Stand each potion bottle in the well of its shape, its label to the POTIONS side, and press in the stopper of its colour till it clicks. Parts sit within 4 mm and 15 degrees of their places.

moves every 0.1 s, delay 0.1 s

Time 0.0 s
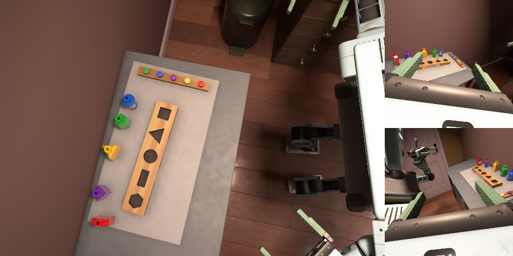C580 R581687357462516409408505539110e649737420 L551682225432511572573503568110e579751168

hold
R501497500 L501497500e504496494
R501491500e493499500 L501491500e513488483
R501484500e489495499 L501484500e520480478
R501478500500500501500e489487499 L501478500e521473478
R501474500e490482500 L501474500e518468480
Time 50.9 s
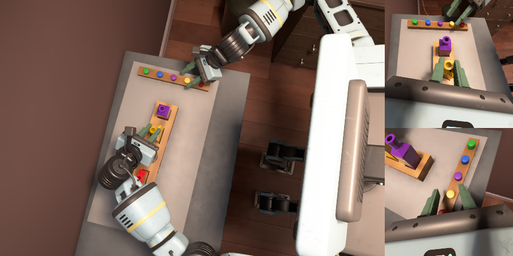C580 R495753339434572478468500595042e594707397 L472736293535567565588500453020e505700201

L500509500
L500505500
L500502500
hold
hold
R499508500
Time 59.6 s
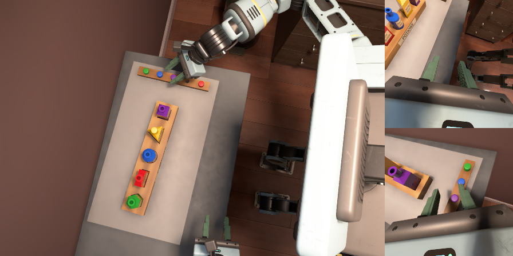C580 R483750341434572477468501595041e586710394 L518721227507571570599500490042e549689120

R501509502
R500503500
hold
hold
R500508499501500500500
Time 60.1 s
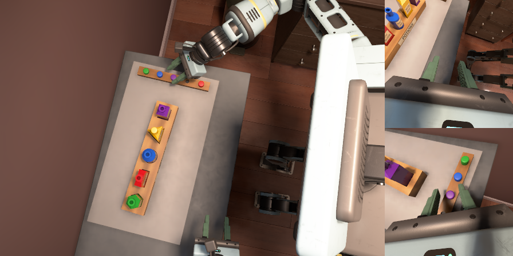C580 R483753342434572477468501595041e586711394 L518721227507571570599500490042e549689120

R500515499501500500489e499503499
R500514500
R499507500
R500504500
hold
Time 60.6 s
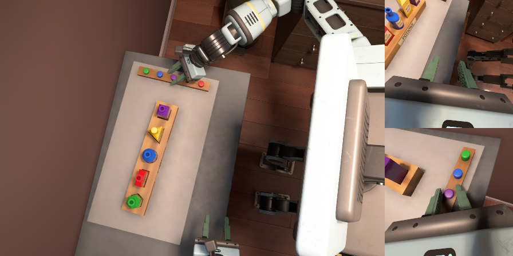C580 R483758342434572478468500595030e586712393 L518721227507571570599500490042e549689120

hold
R500500499500500500469
hold
hold
hold
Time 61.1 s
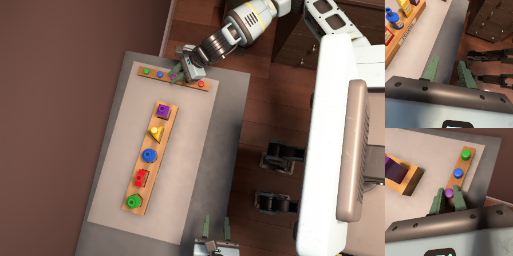C580 R483758342434572478468500595019e586712393 L518721227507571570599500490042e549689120

R500498500
R500492500
R500484499
R499476493
R498472485
R498471475
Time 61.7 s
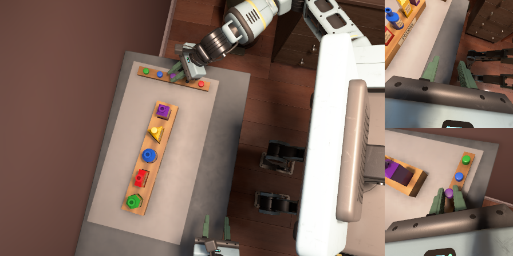C580 R483750339434572478468500595019e584710393 L518721227507571570599500490042e549689120

R498471468e479495493
R498472464e476496491
R498475463e474498488
R498477464e474498487
R498481467499500500500e475498486
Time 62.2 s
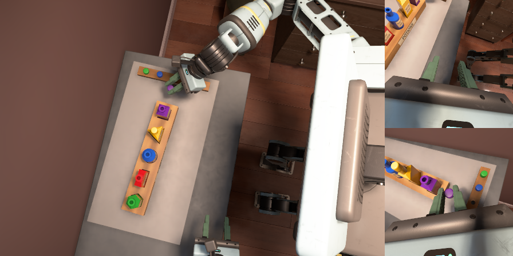C580 R482736322434572478468499595019e571708388 L518721227507571570599500490042e549688120

R499486472
R499492480
R499498490
R500503497
R500504500
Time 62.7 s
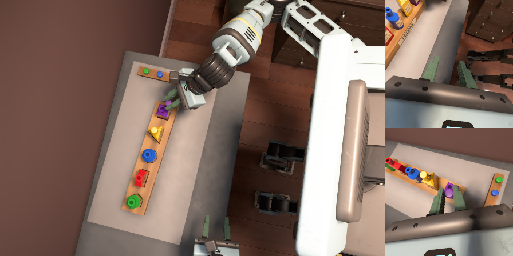C580 R481731311434572478468500595019e564708383 L518721227507571570599500490042e549689120

R500503500
hold
hold
hold
R492500498
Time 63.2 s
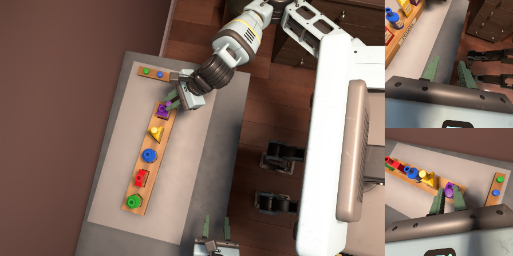C580 R481732311434572478468500595019e564709383 L518721227507571570599500490042e549689120

R485501496
R485502495
R490502497
R496502499
R499503500
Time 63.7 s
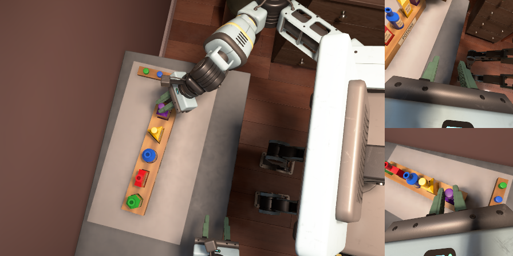C580 R476732309434572478468500595019e560710380 L518721227507571570599500490042e549689120

R500505499
R500507500
R500507500
R500506500
hold
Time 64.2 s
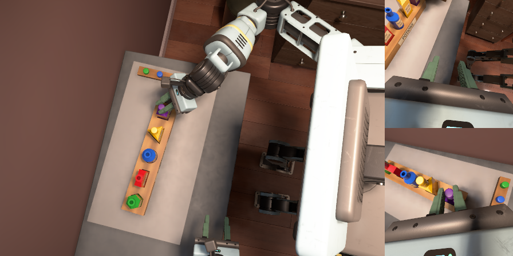C580 R476736309434572478468500595019e561711380 L518721227507571570599500490042e549689120

hold
hold
R500500500500500500513
hold
hold
hold
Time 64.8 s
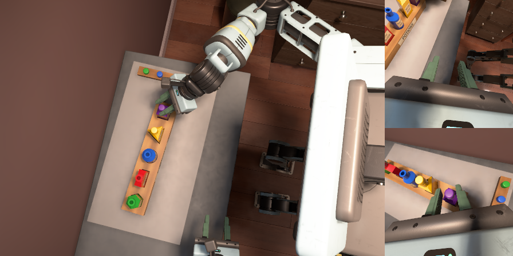C580 R476736309434572478468500595032e561711380 L518721227507571570599500490042e549689120

R500496500
R500488500
R499486505
R495493514
R495502516
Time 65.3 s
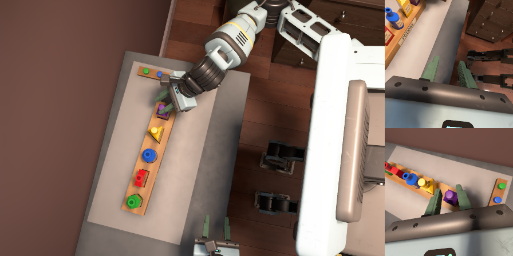C580 R475732311434572478468500595032e561709381 L518721227507571570599500490042e549689120

R497510509e505500504
R500517502
R501526500
R501530500
R502531502
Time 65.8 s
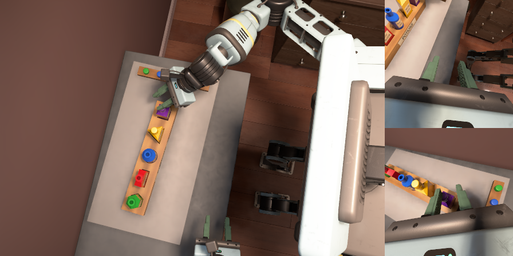C580 R474733313431568475468501595032e564711383 L519721227507571571599501490042e549689120

hold
hold
hold
R500514503
R501499504505501494510
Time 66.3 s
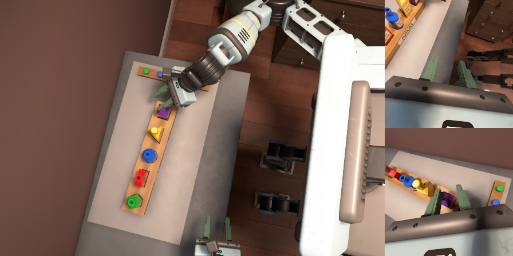C580 R475733313432569475468502595032e564711383 L518721227507571570599500490042e549689120

R506496506
R515496510
R526503516
R532511521501499500500e534496521
R535517523e541494523
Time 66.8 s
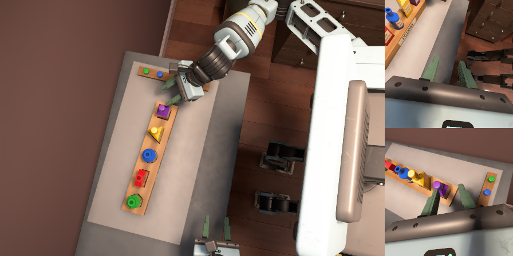C580 R484735320434571478468500595042e573709389 L518721227507571570599500490042e549689120

R536520524e544497520
R536523523e544496517
R534524522
R530523519
R524522516500499500500
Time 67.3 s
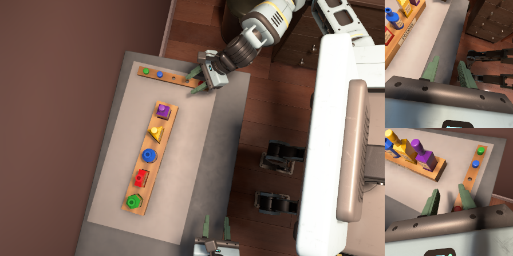C580 R502747333434571478468500595042e596706398 L518721227507571570599500490042e549689120

R516519511
R509515506
R503508502
hold
R500501500
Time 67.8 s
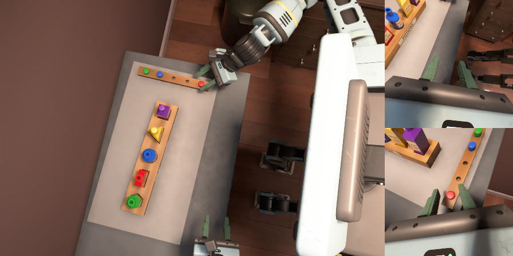C580 R507753336434571477467500594042e602705399 L518721227507571570599500490042e549689120

hold
R500501500
R500508500
R500515500500500499489
R500513500
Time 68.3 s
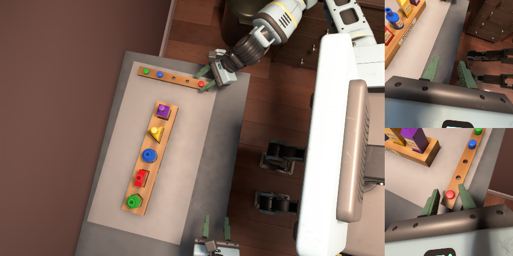C580 R507757336434572477467500594032e602706399 L518721227507571570599500490042e549689120

R500508500
R500504500
hold
hold
R500500500500500500469
hold
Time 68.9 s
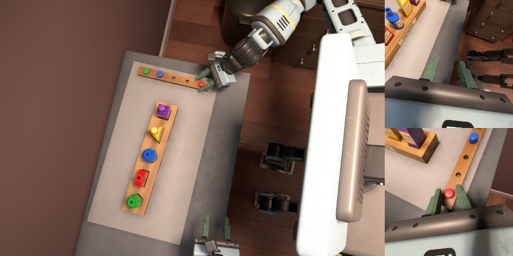C580 R507759336434572477467500594030e601707398 L518721227507571570599500490042e549689120

hold
hold
R500499500
R500492500
R499483499
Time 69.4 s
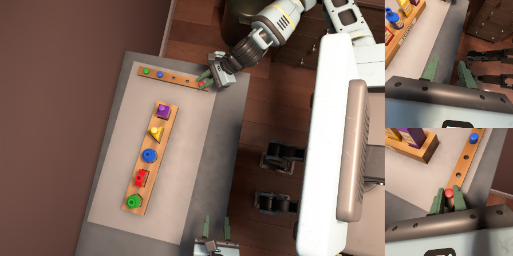C580 R507757336434572477467500594019e601707399 L518721227507571570599500490042e549689120

R494476490
R488473479
R482475467e462510490
R477477459e451513484
R475480455e446512479
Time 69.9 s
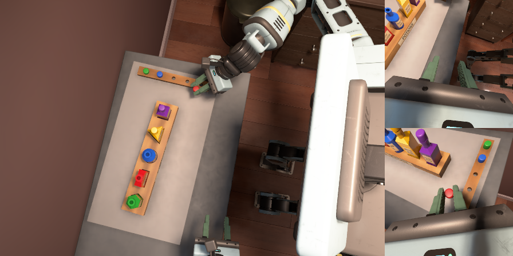C580 R500744323434572477467500594019e586710394 L518721227507571570599500490042e549689120

R475481454499500501500e446510473
R475483453e448509469
R475485453e449506464
R475486453e452502462
R475487452e455500459
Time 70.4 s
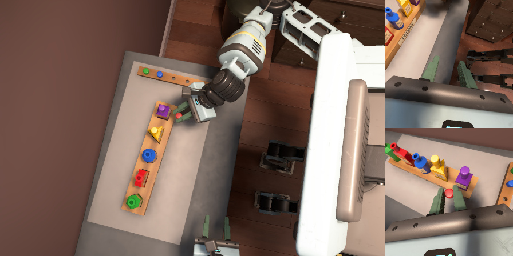C580 R487735297434571477467500594019e559713377 L518721227507571570599500490042e549689120

R475487452e459498457
R475488453e464496457
R475489453e467494454
R475490452e471492454
R476492455
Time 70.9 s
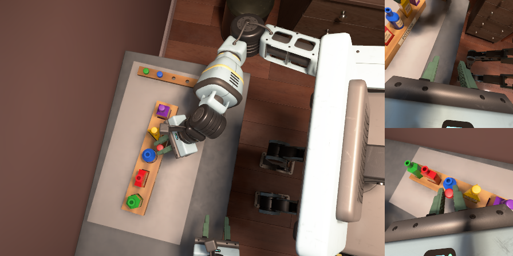C580 R473729271434572477467499594019e539711353 L518721227507571570599500490042e549689120

R478494459
R483498468
R488501478
R494504489
R498505497
